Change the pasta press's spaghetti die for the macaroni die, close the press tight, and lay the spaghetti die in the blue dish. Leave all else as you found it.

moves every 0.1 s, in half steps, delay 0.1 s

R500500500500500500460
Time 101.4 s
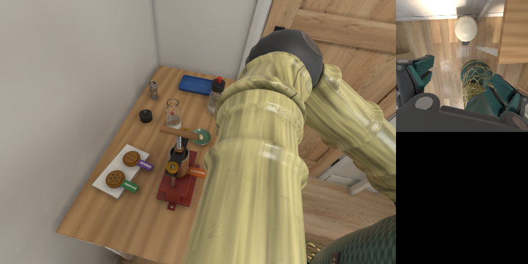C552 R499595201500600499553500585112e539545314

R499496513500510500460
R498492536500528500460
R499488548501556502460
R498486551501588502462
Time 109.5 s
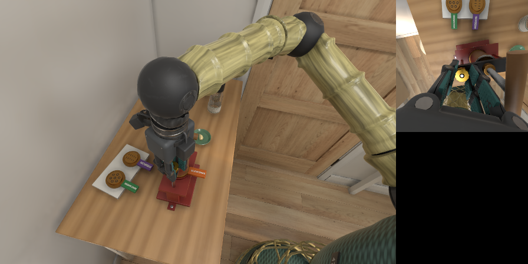C552 R494607301500600500556500583026e580564385

R500496504502398499500
R502496504502398499500e486532504
R502496504502398499500
R502496504502396499500
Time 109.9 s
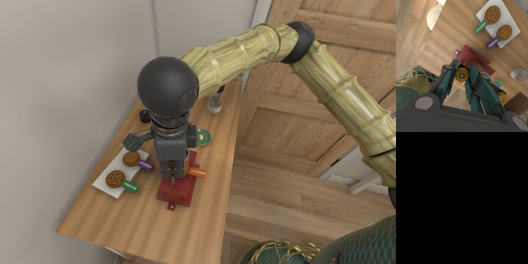C552 R494607301500600499482501598026e577570386

R502496504502418499500
R502496504502462499500
hold
hold
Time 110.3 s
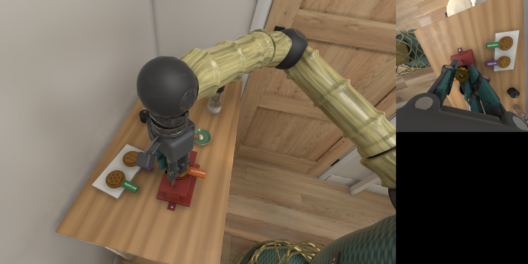C552 R494607301500600499433501574026e576575387

R501498502
R501498502503500501510
R501498502502500499508
R501498502502500499500
hold
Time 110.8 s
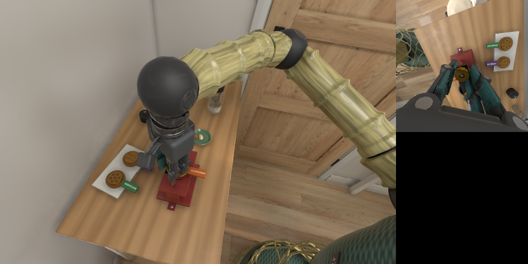C552 R495607301500600499432501574035e576575387

R501500497503508501500
R499500498501544502500
R499500498499580503500e506484498
R499498498498598501500
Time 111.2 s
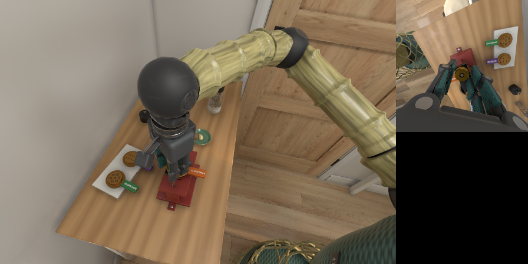C552 R495607301500600500437500578034e576573386

R502500499500602500500
R502498499500602500500
R500498500498602501500e512472497
R498500501498602501500
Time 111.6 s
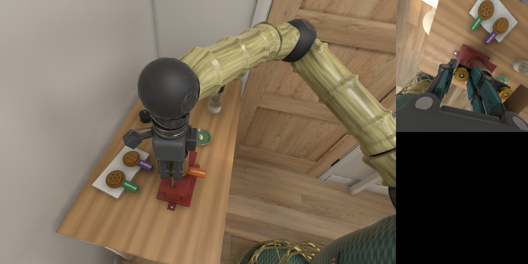C552 R495607301500600500506500600034e578567386

R500500500500606500500
R501498497501606502500e512466493
R501498497499606503500
R500500500498608501500
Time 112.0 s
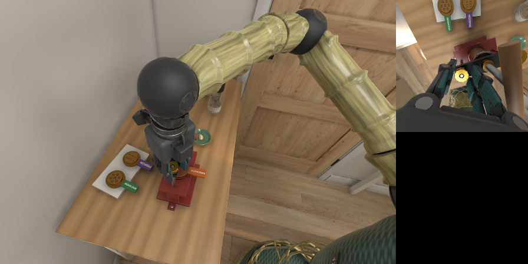C552 R495607301500600501581500559034e581560384

R501498502498606501500
R500498500498606501500e513464490
R500498500500608500500
R500500500500608500500
